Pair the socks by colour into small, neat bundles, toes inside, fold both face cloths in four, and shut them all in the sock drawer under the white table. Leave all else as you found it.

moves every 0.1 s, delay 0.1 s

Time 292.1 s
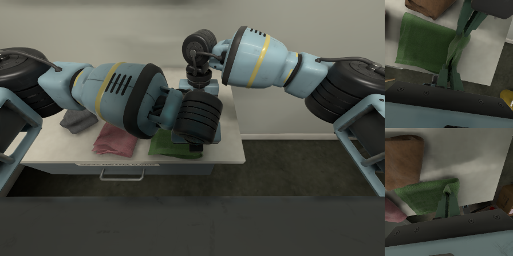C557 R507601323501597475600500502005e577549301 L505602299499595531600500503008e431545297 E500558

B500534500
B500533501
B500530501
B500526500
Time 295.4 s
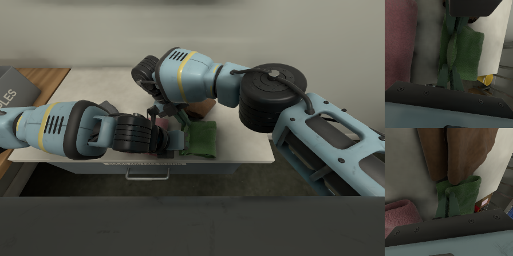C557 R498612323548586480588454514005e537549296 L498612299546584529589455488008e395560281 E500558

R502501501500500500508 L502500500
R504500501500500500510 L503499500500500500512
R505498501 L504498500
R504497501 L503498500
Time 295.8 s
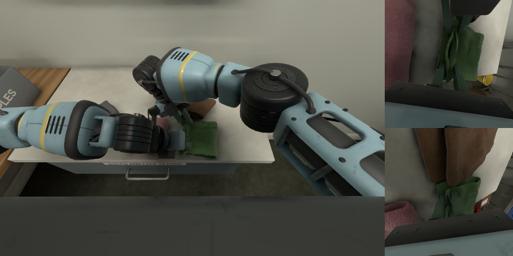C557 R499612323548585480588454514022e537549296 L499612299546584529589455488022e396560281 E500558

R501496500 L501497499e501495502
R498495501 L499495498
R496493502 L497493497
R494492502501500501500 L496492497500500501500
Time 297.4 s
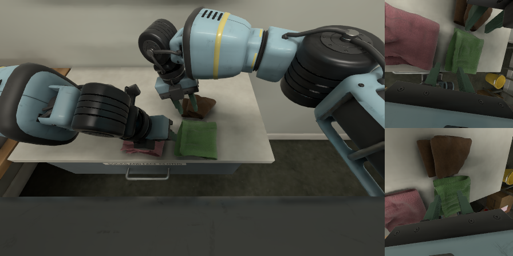C557 R501594325526596492597475503039e555537301 L484595298529592528596473490040e391545281 E500558

R536486500509503512500 L470488516499500509500e490483491
R539489499508503512504 L470491517499499509504
R539493499507503510500 L472494517499499508500
R535496499505502507500 L477497515499500507500
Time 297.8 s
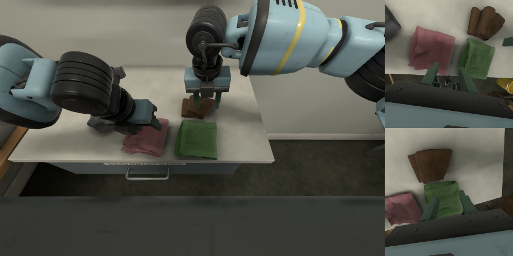C557 R517589326507600504600493496048e582534301 L471591304516595526599485492049e386538277 E500558

R526498499504501505500 L483499512499500505500
R516499500502501503500 L490500508
R507500500
R501500500500500500503 L499500501
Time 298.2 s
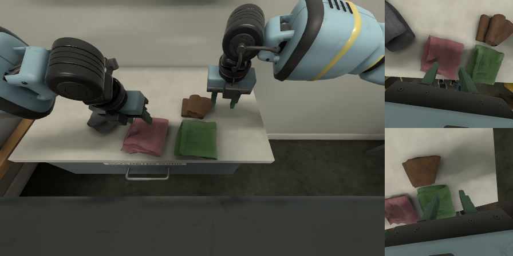C557 R527588326501600509600500494048e598534296 L465590309511596525599491492049e384536275 E500558

hold
R500500500
hold
hold
B496500500
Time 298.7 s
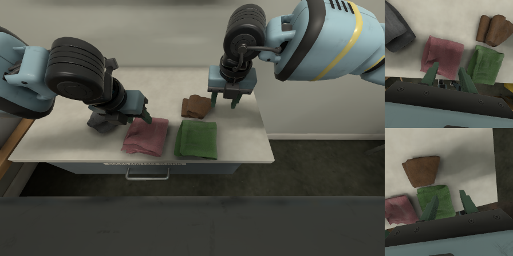C557 R527588326501600509600500494051e599534296 L465590309511596525599491492049e384536275 E500558

B485502500
B470505500
L499498496 B456507500
L499498496501500500500 B447508501
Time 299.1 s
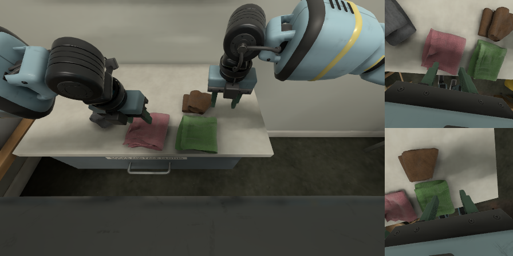C558 R527588325501600509600500494051e599534297 L465590308511596524599491492049e384536276 E500558

B445508501
L500500500 B450507500
B461506500
B475504500
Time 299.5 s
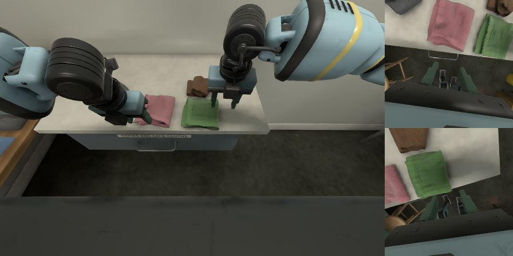C557 R527588326501600510600500494051e599534299 L465590309511596525599491492049e384537278 E500558

hold
hold
hold
hold
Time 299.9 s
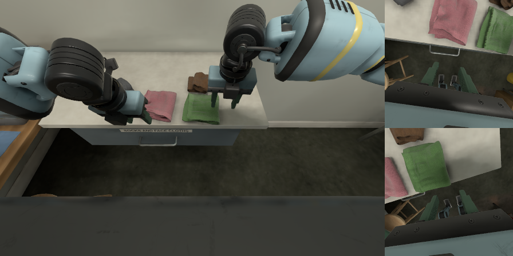C558 R527588326501600509600500494051e599534295 L464590309511596525599491492049e384536274 E500558

hold
hold
hold
hold
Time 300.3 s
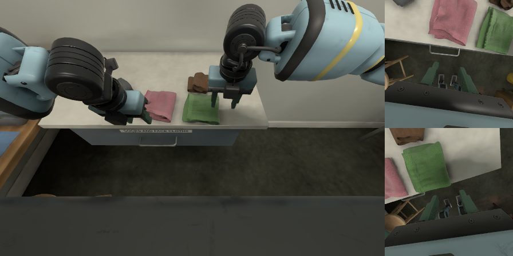C557 R527588326501600509600500494051e599534296 L464590309511596525599491492049e384536275 E500558

L500502499500502501500
L499505497500504503500
L499509495500507505500
L499512494500510506497
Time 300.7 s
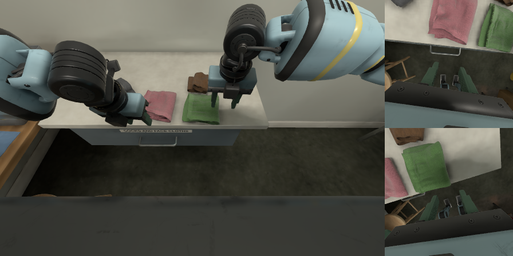C557 R527588326501600509600500494051e599534296 L464592308509596525599494488049e384537275 E500558

L498515492501512507500
L498516492501514508500
L498517492500514509500
L498517493500514510497
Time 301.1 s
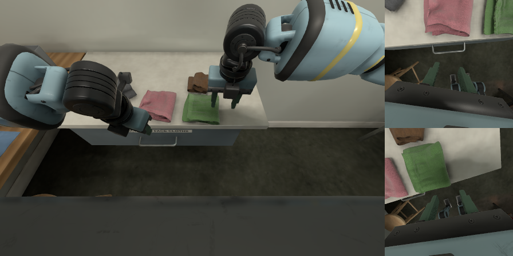C557 R527588326501600509600500494051e599534296 L464598305503597524595505469046e386538277 E500558

L498517493501515510500
L499515494501515509500
L499515495500514509500e511500508
L498515496500514509496
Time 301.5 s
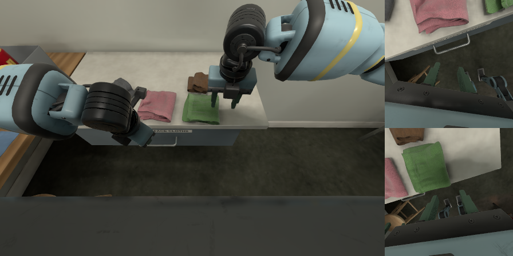C557 R527588326501600509600500494051e599534296 L463605302494597525584518449043e389540280 E500558

L499514497501515509500
L499514497501515509500
L499514499502514508500
L498513501503514507500
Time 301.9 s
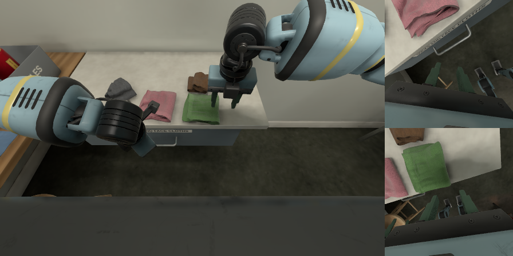C557 R527587326501600509600500494051e599534296 L462611300487595529568529432039e394541283 E500558

L499512501505515506500
L499511501506516505497
L499510501506516504500e501500500
L499510501506516504500
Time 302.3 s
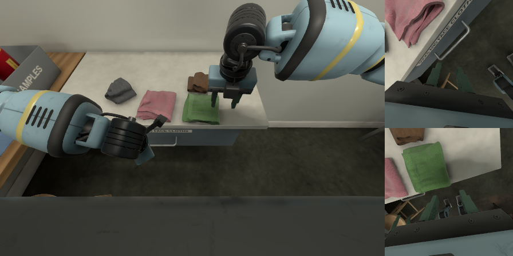C557 R527588326501600509600500494051e599534296 L462616301487591538548540422036e395543284 E500558

L499510502506516505500
L499510502505515505500
L499511503505515504500
L499512503506515504496
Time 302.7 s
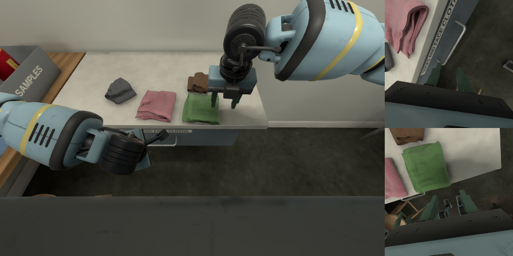C557 R527588326501600509600500494051e599534296 L462621301491587548525549417036e395544284 E500558

L499513504506515504500
L500515505506515504500
L500517508504510503500
L500517510
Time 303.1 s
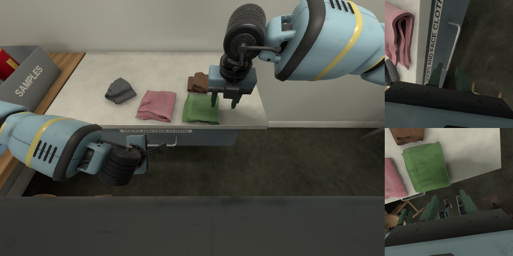C557 R527588326501600509600500494051e599534296 L461627303498582557504557418032e394547283 E500558

L499514510e498512497
L499511507e497512496
L499506504e498507497
Le499502499
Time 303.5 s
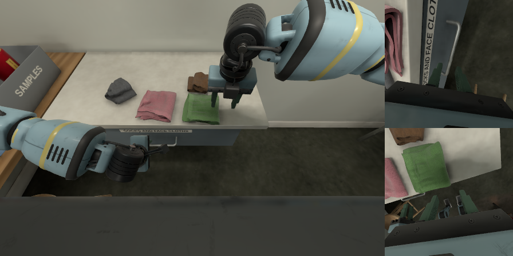C557 R527588326501600509600500494051e599534296 L461633307498582557502557418032e394551282 E500558

hold
hold
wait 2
L501502500
L501504501
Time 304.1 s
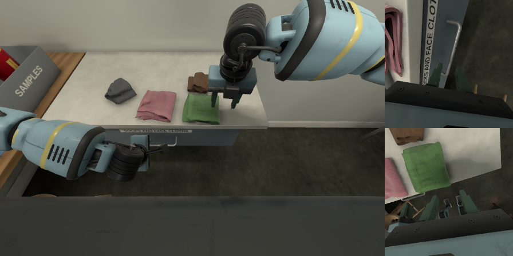C557 R527588326501600509600500494051e599534296 L461633307498582557502557418032e394552282 E500558

L502507503
L502509504
L501512505
L501513506
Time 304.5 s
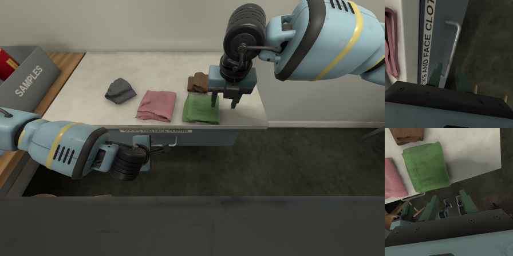C557 R527588326501600509600500494051e599534296 L462636308498582557502557418032e395554282 E500558

L501513508
L500512508
L500511508
L500509507
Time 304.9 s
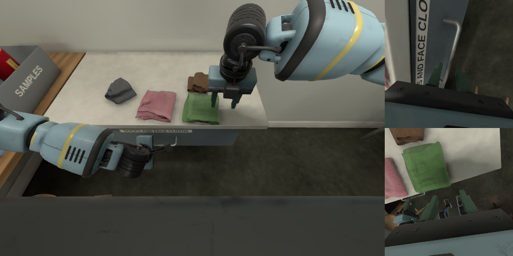C557 R527588326501600509600500494051e599534296 L462641311498582557502557418032e396557283 E500558

L500507505
L500505503
hold
hold
